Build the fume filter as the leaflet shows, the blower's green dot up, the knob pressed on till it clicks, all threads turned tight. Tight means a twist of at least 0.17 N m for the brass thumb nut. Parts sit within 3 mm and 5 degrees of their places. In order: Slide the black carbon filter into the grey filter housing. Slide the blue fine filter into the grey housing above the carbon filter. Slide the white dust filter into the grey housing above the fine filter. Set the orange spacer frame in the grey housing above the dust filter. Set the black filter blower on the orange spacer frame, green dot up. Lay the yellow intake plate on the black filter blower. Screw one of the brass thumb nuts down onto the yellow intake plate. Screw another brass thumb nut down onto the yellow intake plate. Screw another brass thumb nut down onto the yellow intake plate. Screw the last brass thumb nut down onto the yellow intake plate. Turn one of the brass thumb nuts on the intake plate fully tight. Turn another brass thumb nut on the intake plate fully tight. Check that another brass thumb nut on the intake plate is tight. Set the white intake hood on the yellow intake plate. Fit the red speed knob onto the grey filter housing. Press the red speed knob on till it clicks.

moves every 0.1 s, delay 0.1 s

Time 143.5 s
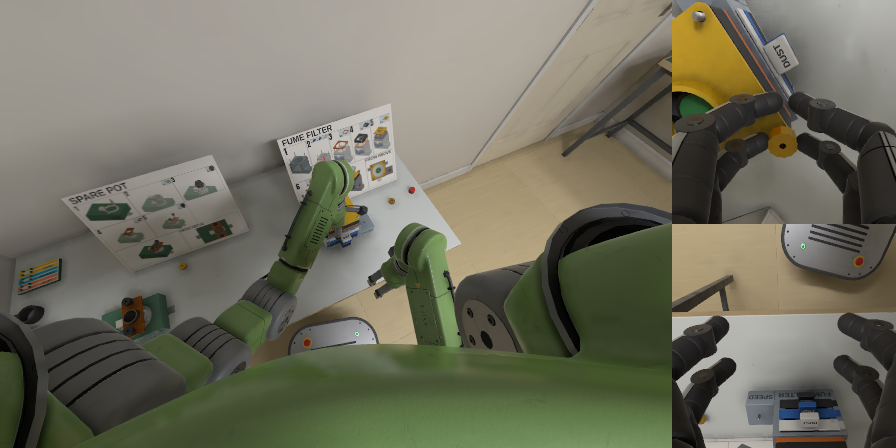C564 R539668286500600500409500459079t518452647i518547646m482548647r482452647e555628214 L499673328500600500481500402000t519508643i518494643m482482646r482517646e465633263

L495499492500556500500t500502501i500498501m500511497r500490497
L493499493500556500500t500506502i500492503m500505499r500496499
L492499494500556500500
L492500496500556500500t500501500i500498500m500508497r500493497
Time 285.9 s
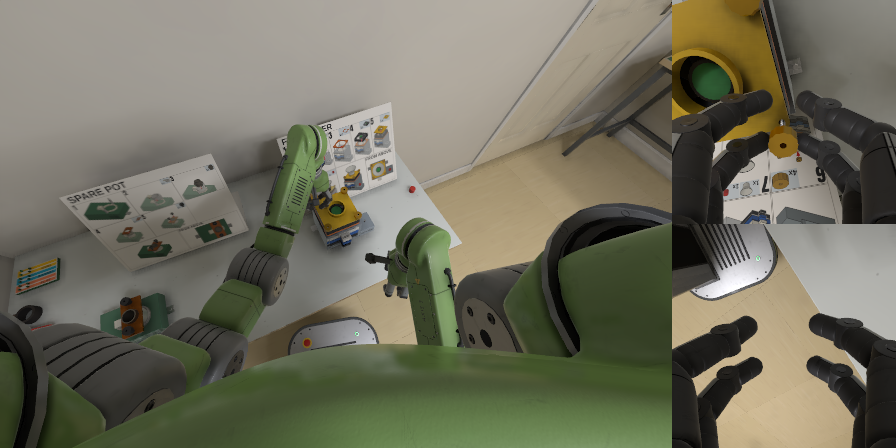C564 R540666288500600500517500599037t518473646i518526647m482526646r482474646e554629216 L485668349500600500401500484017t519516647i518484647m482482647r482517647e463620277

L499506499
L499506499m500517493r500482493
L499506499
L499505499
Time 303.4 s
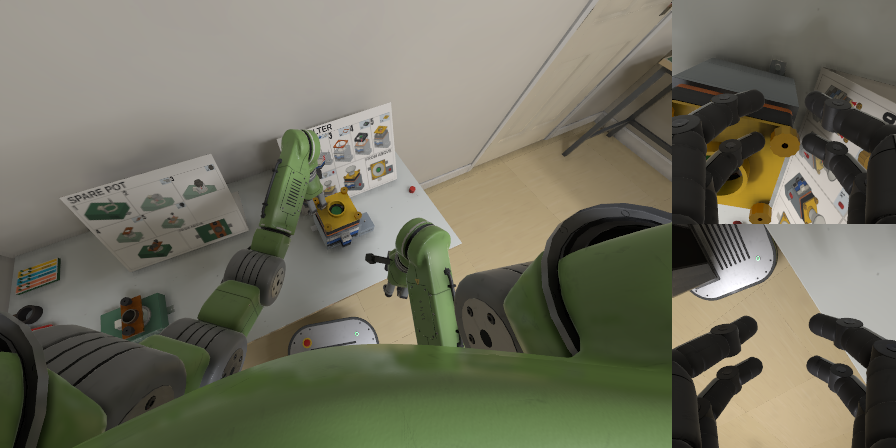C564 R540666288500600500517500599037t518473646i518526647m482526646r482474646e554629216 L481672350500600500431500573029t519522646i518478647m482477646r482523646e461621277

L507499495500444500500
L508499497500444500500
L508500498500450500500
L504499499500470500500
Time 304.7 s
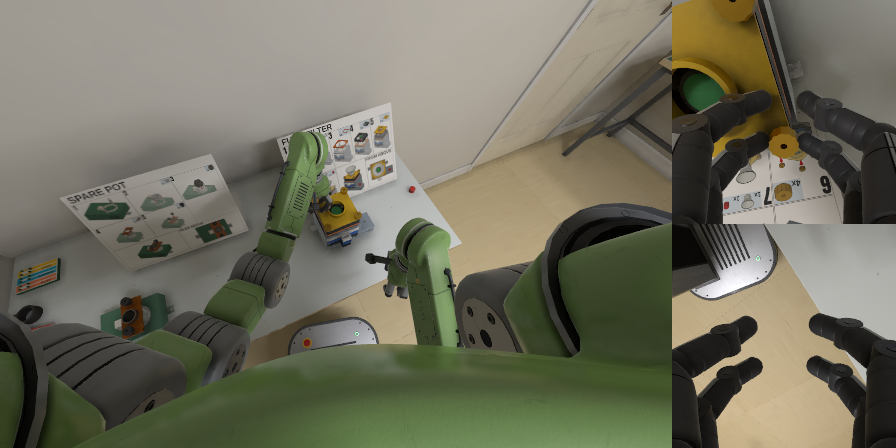C564 R540666288500600500517500599037t518473646i518526647m482526646r482474646e554629216 L485672349500600500401500488016t519516646i518484647m482481647r482519647e463624276

L496499499500523500500t500492497i500512495m500515495r500485495
L493499500500543499500t500488494i500518492m500522491r500479491
Re500501500 L491499501500554499500t500491496e496492499
L491499503500556500500i500507497
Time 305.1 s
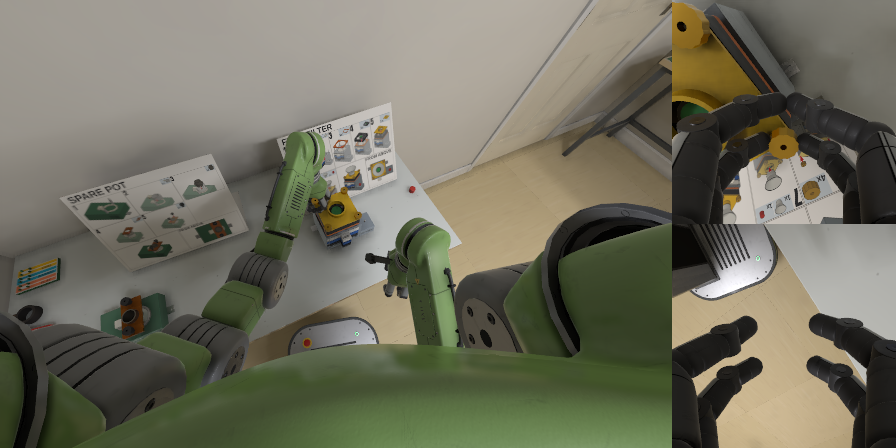C564 R540666288500600500517500599037t518473646i518526647m482526646r482474646e554629216 L483672349500600500404500530000t518508643i518495642m482483646r482518646e462623276

L493499505501556500500t500502501i500497501m500511496r500488496
L494499506501556500500t500506503i500491504m500505499r500495499
L496499506500556500500i500492503
L498499507500556500500t500499500i500501500m500513496r500488496
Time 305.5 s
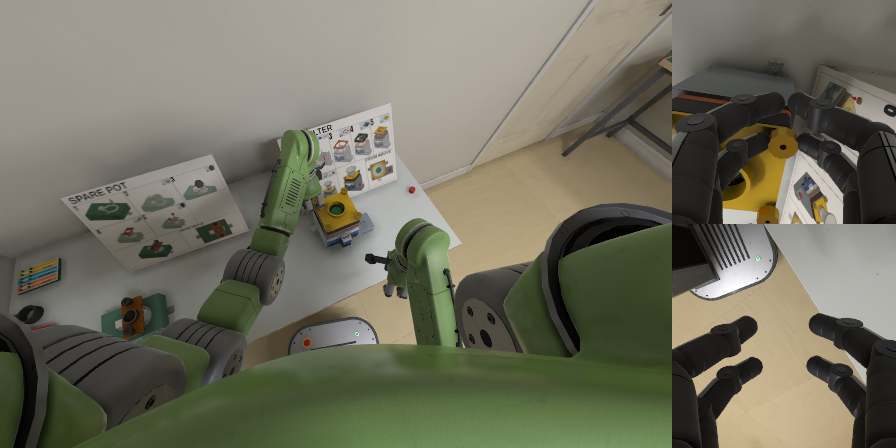C564 R540667288500600500517500599037t518473646i518526647m482526646r482474646e554630216 L480672351500600500456500590005t518511645i518490644m482482647r482518647e461620277

L500499507500556500500t500491496i500512495m500520492r500480492
L501499507501556500500i500513494m500521491r500478491
L502499507501556500500m500520491r500479491
L504499506500556500500t500502501i500498501m500511496r500488496
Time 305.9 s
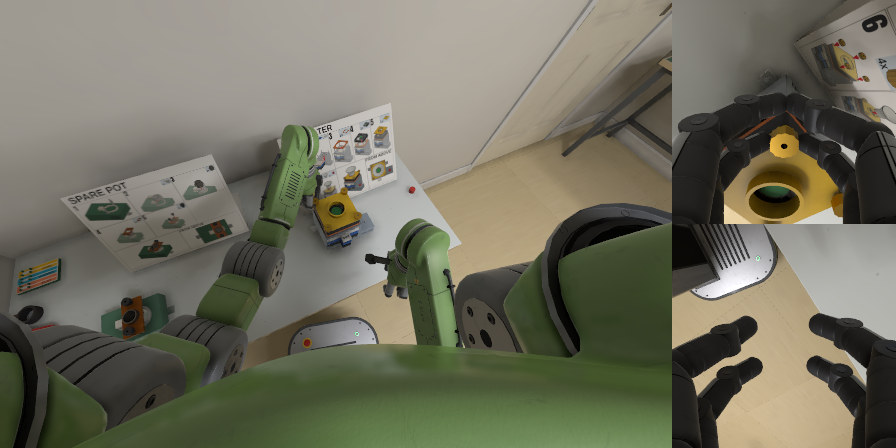C564 R540667288500600500517500599037t518473646i518526647m482526646r482474646e554630216 L480673355500600500534500594000t518507643i518495642m482483646r482518647e461617280

L506499505500556500500t500506502i500492503m500504498r500494498
L507499504500556500500
L508499502500556499500t500502500i500497501m500508497r500491497
L508499501500556499500t500494498i500508497m500516494r500483494
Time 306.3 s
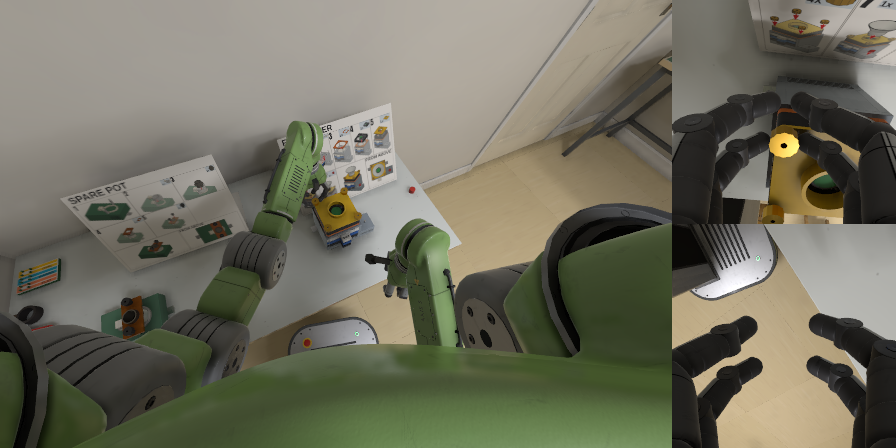C564 R540667287500600500517500599037t518473646i518526647m482526646r482474646e554630216 L482672357499600499587501549006t518512645i518490644m482482646r482519647e463613283

L508499499501556500500t500490496i500513494m500521491r500479491
L508499498501556500500t500492497
L508499495500556500500i500507497m500520492
Re500501501 L507499495500552500500t500502501i500498501m500511496r500489496e502491498
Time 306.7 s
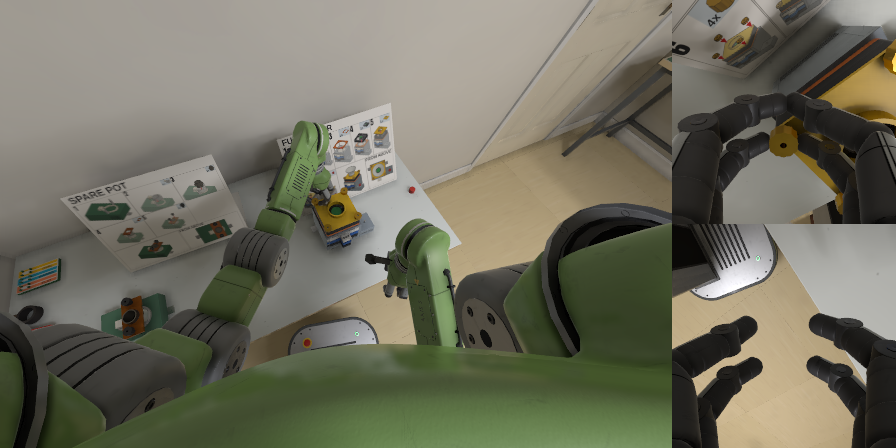C564 R540667287500600500517500599037t518473646i518526647m482526646r482474646e554630216 L486673357500600500592500461000t518507643i518495642m482483646r482517646e464610283

L504499496500533499500t500507503i500491504m500505499r500495499
L501498497500513499500t500506502i500492503
Lt500502500i500498500m500509497r500492497
Lt500494497i500509496m500517494r500484494
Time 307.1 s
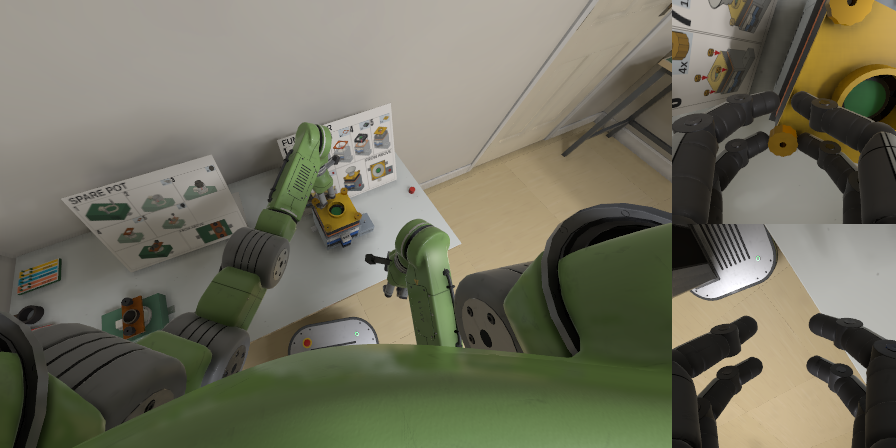C564 R540667288500600500517500599037t518473646i518526647m482526646r482474646e554630216 L487673356500600500569500428009t518513645i518488645m482481647r482518647e465608282

Lt500490496i500514494m500522491r500479491
L500499499i500511495
Li500506497m500521491
Lt500497499i500504498m500519492r500482493
L499499499500498500500t500505501i500495501m500510496r500491496
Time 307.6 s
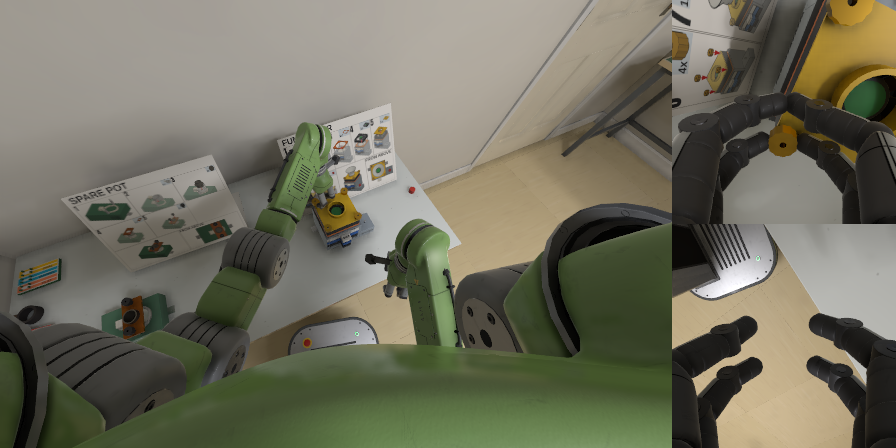C564 R540667288500600500517500599037t518473646i518526647m482526646r482474646e554630216 L487673356500600500570500428000t518507643i518495642m482482647r482517646e465608282

L497499500500485500500t500513503i500485504m500499499r500502500
L495499502500465500500t500515503i500483505m500495500r500505500
L493499502500450500500t500510502m500495500r500505500
L491499501500444500500m500496500r500504500
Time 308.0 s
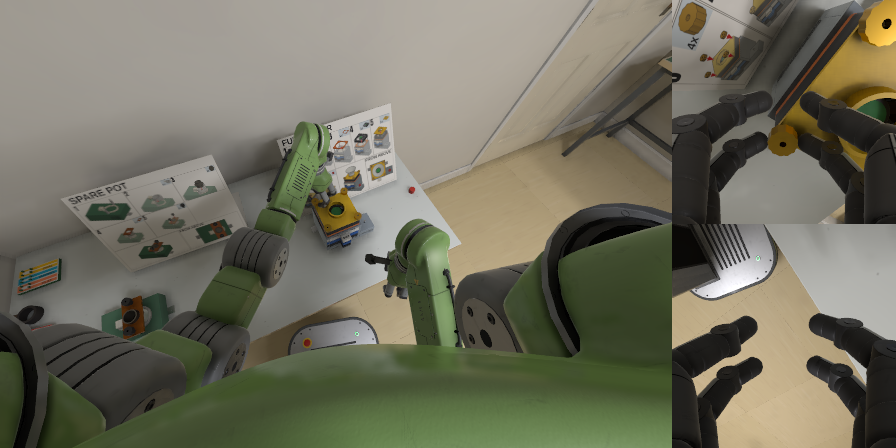C564 R540667288500600500517500599037t518473646i518526647m482526646r482474646e554630216 L486673357500600500589500455023t518521646i518481646m482479646r482520646e464609283

L490500499500444500500i500498500m500499500r500502500
L491500498500444500500
L492500496500444500500
L492499495500443500500
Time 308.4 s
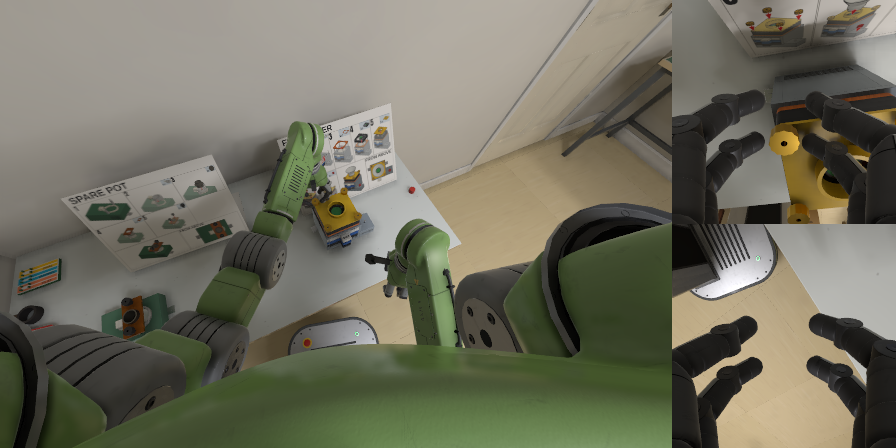C564 R540667288500600500517500599037t518473646i518526647m482526646r482474646e554630216 L483673357500600500594500534029t518523646i518478647m482477646r482523646e463612283

L493499494500444500500
L494500493500444500500
L496500491499444500500
L497500490499444500500
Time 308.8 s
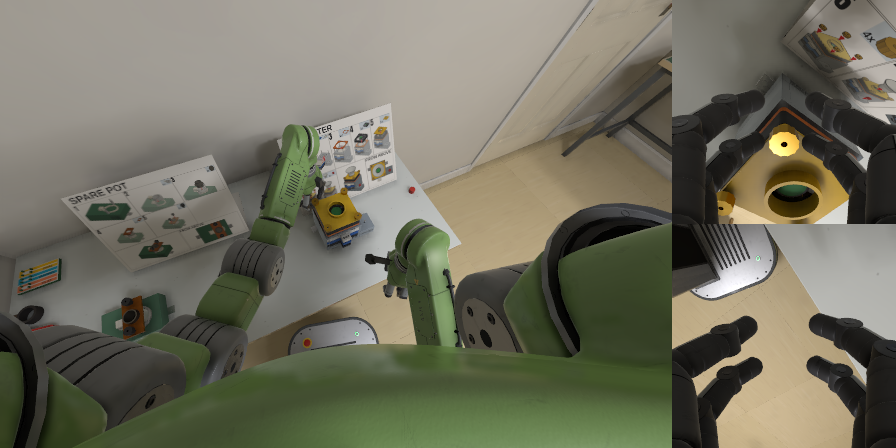C564 R540667288500600500517500599037t518473646i518526647m482526646r482474646e554630216 L480673355500600500539499592029t518523646i518478647m482477646r482523646e462616280

L500499491500444500500
L501499491500444501500
L503499491500444500500
L504500492500444500500
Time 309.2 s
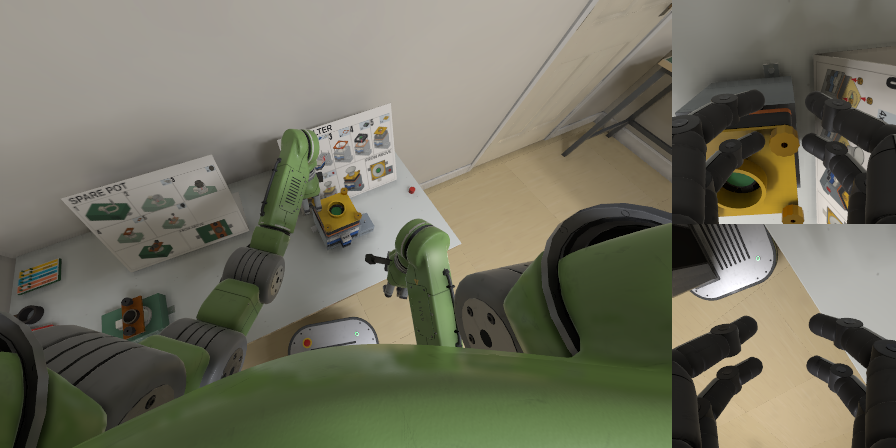C564 R540667288500600500517500599037t518473646i518526647m482526646r482474646e554630216 L480673352500600500460500592029t518523646i518478647m482477646r482523646e461619277

L506500493499444500500
L507499494499443500500
L507499496500443500500
L508499497500444500500
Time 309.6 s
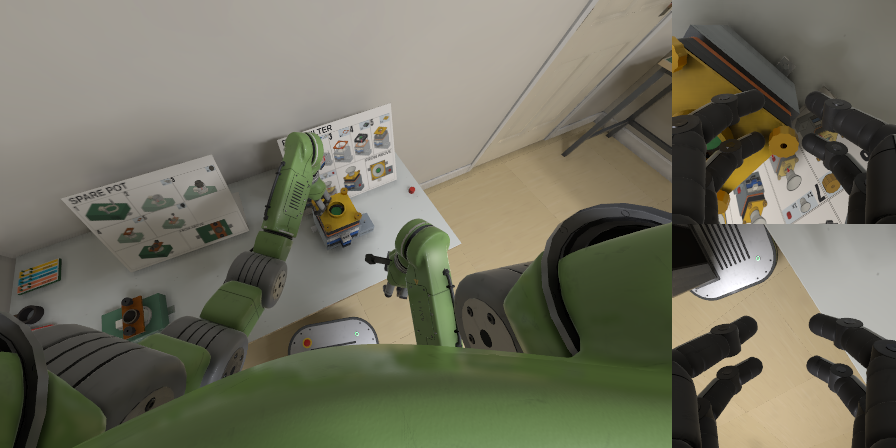C564 R540667288500600500517500599037t518473646i518526647m482526646r482474646e554630216 L483673349500600500406500533029t518523646i518478647m482477646r482523646e462622276

L506499499500456500500
L503500499500478500500
hold
hold
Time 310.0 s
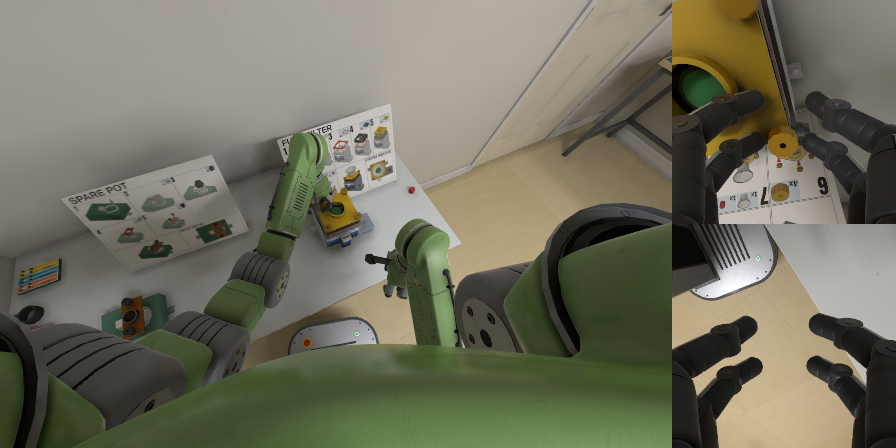C564 R540667288500600500517500599037t518473646i518526647m482526646r482474646e554630216 L485673349500600500401500484029t518523646i518478647m482477646r482523646e463624276

hold
Lt500495500i500505500m500505500r500495500
L499499498500502500500m500510500r500490500
Lt500495500i500505500m500505500r500495500
L499500498500502500500t500495500i500505500m500500499
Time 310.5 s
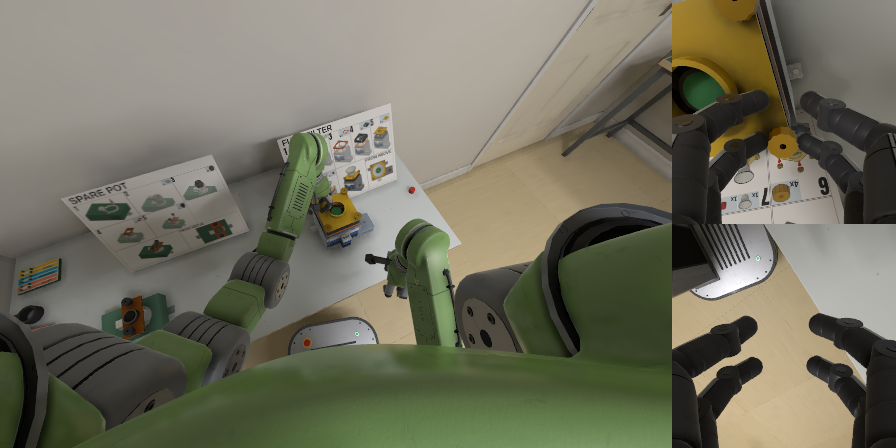C564 R540667288500600500517500599037t518473646i518526647m482526646r482474646e554630216 L485673349500600500401500486021t518518646i518482647m482481647r482518647e463624276

L499500499500503500500t500495500i500505500m500500499r500500499
L499500499500506500500t500498499i500504498m500508498r500493498
L496499499501524500500t500495497i500510495m500516495r500486495
L493499500501543499500t500491495i500515493m500522492r500479492
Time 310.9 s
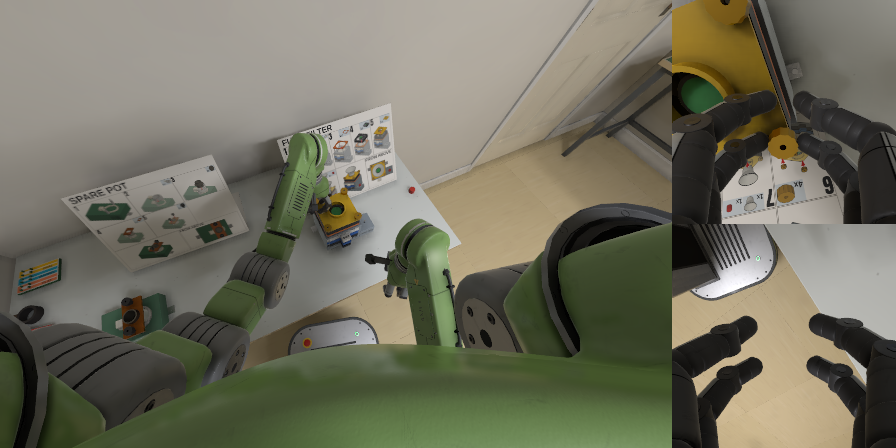C564 R540667288500600500517500599037t518473646i518526647m482526646r482474646e554630216 L484673349500600500400500494010t518514646i518487645m482481647r482518647e463624276

L491499502500554500500t500491496i500513494m500522491r500478491
L491499504500556500500
L493499505500556500500t500502501i500497501m500512496r500488496
L494499506500556500500t500507503i500491504m500506499r500494499
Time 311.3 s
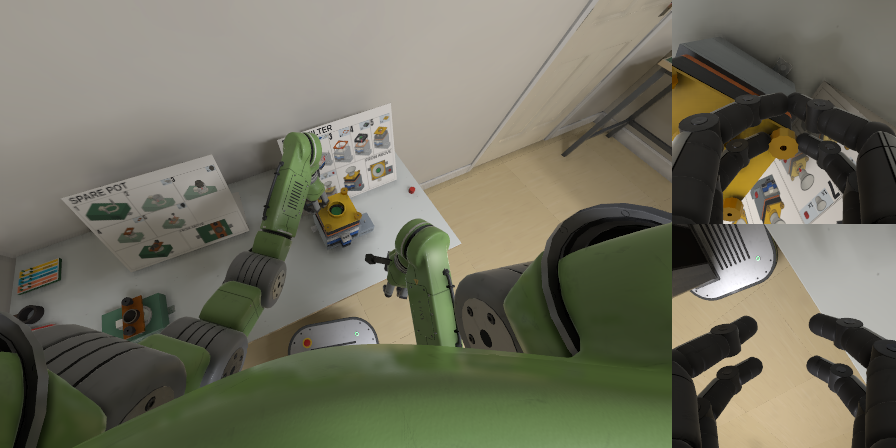C564 R540667288500600500517500599037t518473646i518526647m482526646r482474646e554631217 L481673350500600500418500557000t518508643i518496642m482483646r482517646e462622276

L496499507500556500500t500506502
L498499507500556500500t500499500i500501500m500513496r500487496
L500499507501556500500t500491496i500512494m500521491r500479491
L501499507501556500500t500491496i500513494m500521491r500478491
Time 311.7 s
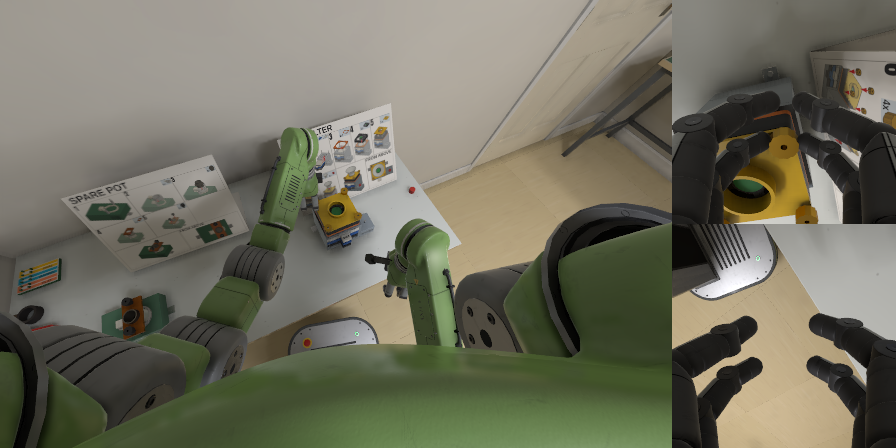C564 R540667288500600500517500599037t518473646i518526647m482526646r482474646e554630216 L479673353500600499495501600005t518512645i518491644m482483647r482518647e461619279

L504499507500556500500
L505499506500556500500t500499499i500502499m500516493r500482493
L507499505500556499500t500506502i500492503m500506498r500492497
L508499503500556499500t500507503i500491504m500505499r500493498
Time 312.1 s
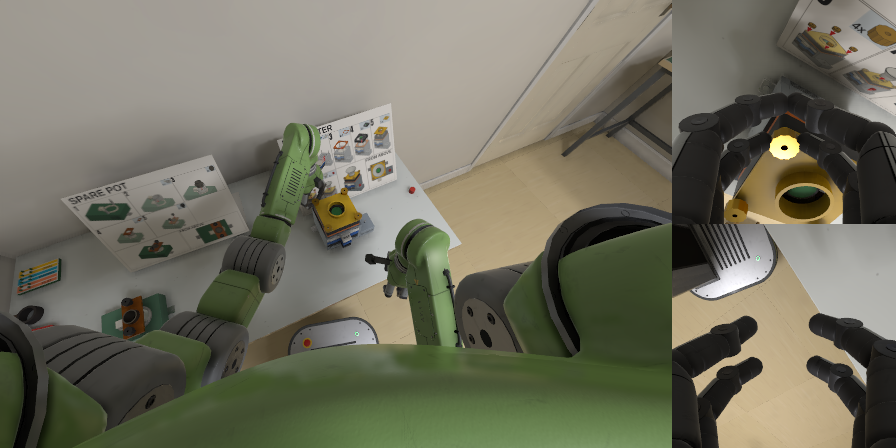C564 R540667287500600500517500599037t518473646i518526647m482526646r482474646e554630216 L481673356500600500568501573000t518509643i518496642m482483647r482518647e462615281

L509499501500557500500t500503501i500496502m500508497r500490497
L509499500500556500500t500495498i500507497m500516493r500482493
L509499498500556500500t500490496i500513494m500521491r500477491
L508499497500556499500m500521491r500478491
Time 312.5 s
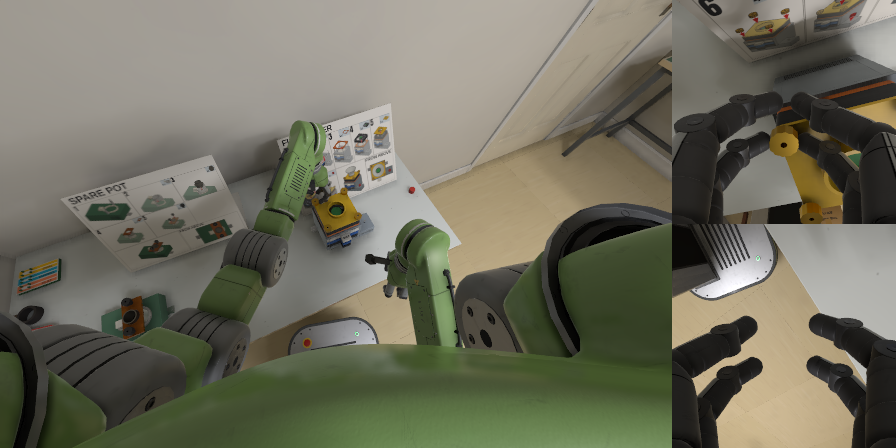C564 R540667287500600500517500599037t518473646i518526647m482526646r482474646e554630216 L484673358499600499600501501001t518510644i518494643m482483647r482518647e464611283

L508499495500556499500i500506497
L507499494500552500500t500502501i500497502m500512496r500488496
L504499495500534500500t500507502i500491503m500506498r500494498
Lt500506502i500492503
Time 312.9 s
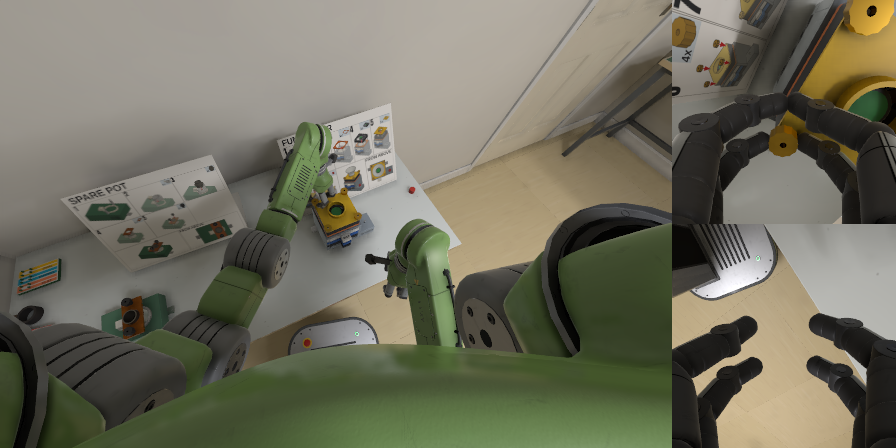C564 R540667287500600500517500599037t518473646i518526647m482526646r482474646e554630216 L487673356499600500573500432000t518509644i518494643m482482647r482517647e465609282

Lt500499499i500501499m500513495r500487495
Lt500491497i500511495m500521492r500480492
Lt500491496i500513494m500522491r500479491
Lt500495498i500508496m500522491
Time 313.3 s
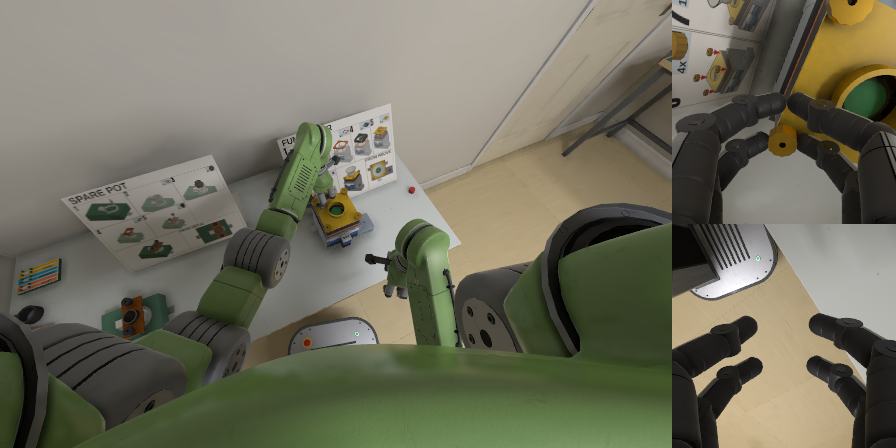C564 R540667287500600500517500599037t518473646i518526647m482526646r482474646e554630216 L487673356500600500570500428000t518508643i518495642m482482647r482517647e465609283

Lt500498499i500504498m500519492r500482492
L499499499500499500500t500502501i500498501m500513495r500488495
L498499499500492500500t500510503i500488504m500503499r500499499
Re500501500 L496499501500473500500t500513503i500483505m500496500r500505500e498498501
L493499502500455500500t500511503i500485504m500496500r500505500
L491499502500446500500t500506501m500496500r500505500
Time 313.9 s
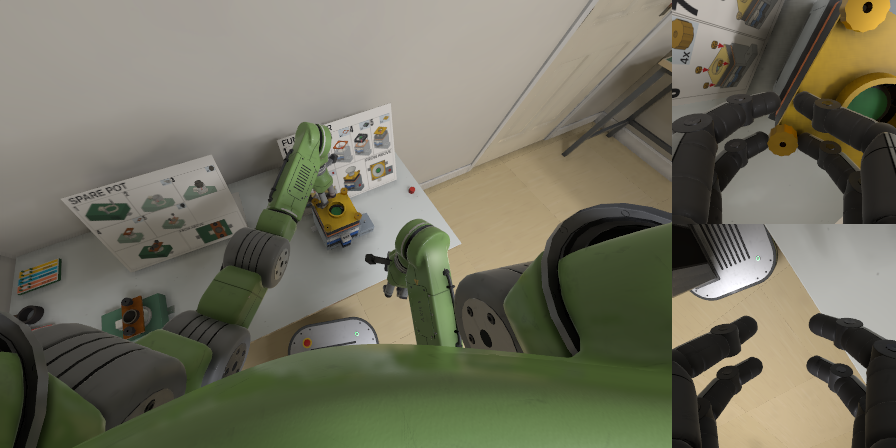C564 R540667287500600500517500599037t518473646i518526647m482526646r482474646e554631216 L487673357500600500581500441015t518517645i518486645m482480647r482519647e465609283

L491499500501444500500m500498500r500502500
L491499499501443500500
L491500497500443500500
L492500495500444500500
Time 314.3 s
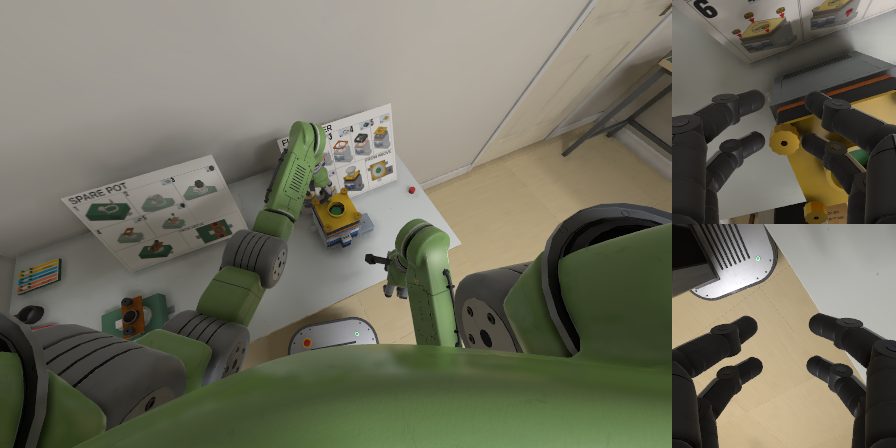C564 R540667288500600500517500599037t518473646i518526647m482526646r482474646e554631216 L483673358500600500599500517029t518522647i518478647m482477647r482523647e463611283

L493499494500444500500
L494499493500444500500
L495499492500444500500
L497500491500444500500
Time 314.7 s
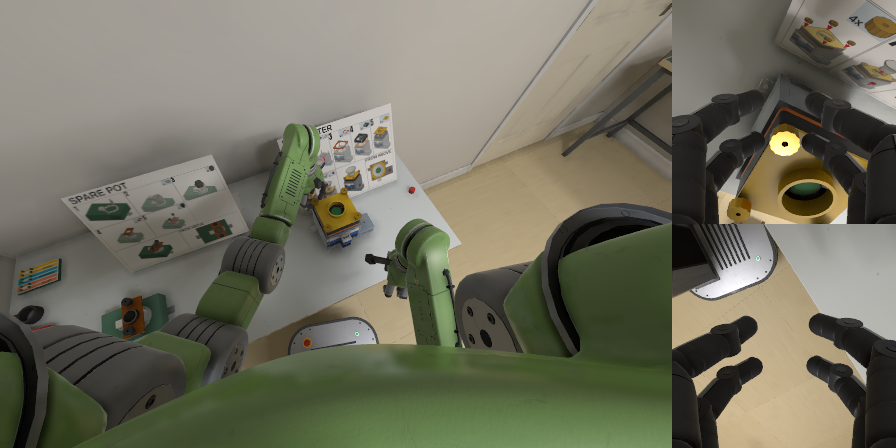C564 R540667288500600500517500599037t518473646i518526647m482526646r482474646e554631216 L480673356500600500555500583029t518523646i518478647m482477647r482523647e462615281

L499500490499444500500
L501499491499444500500
L502500491500444500500
L504499492500444500500
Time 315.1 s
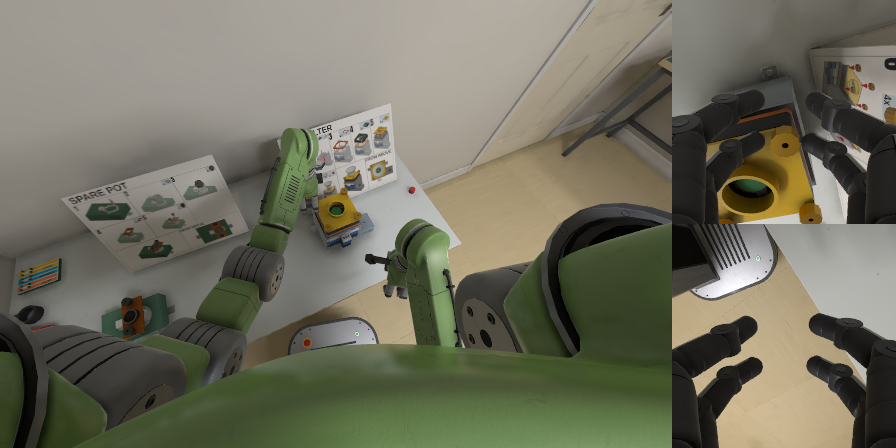C564 R540667288500600500517500599037t518473646i518526647m482526646r482474646e554631216 L480673352500600500478500597029t518523646i518478647m482477647r482523647e461619278

L505500492500443500500
L506499494500443500500
L507499495499444500500
L508499497500444500500
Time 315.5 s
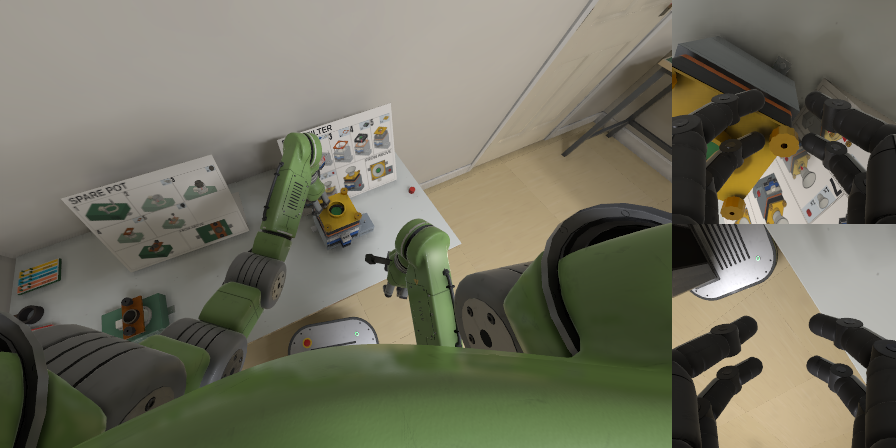C564 R540667288500600500517500599037t518473646i518526647m482526646r482474646e554631216 L482673349500600500413500550029t518523646i518478647m482477647r482523647e462623276

L508500498500449500500
L504499499500469500500
L501499499500489500500
hold
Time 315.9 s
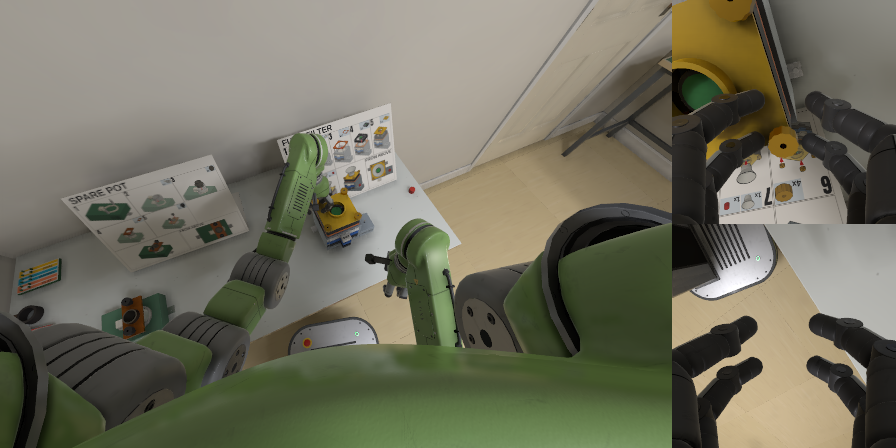C564 R540667288500600500517500599037t518473646i518526647m482526646r482474646e554631216 L485673349500600500401500486029t518523646i518478647m482477647r482523647e463624276

hold
hold
Lt500497500i500503500m500503500r500497500
L500500498500502500500t500495500i500505500m500505500r500495500
L499500498i500506500m500505500r500495500
